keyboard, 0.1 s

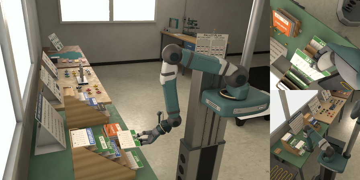R 21 723 1045, -99 5 -12, 3 99 11, 0, tips 15 38 123, 20 53 123, 5 52 124. Base. Camera 1750, 1 38 92, 100 -2 0

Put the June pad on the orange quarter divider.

> d18 f12 w7 e1 thumb -1 1 0
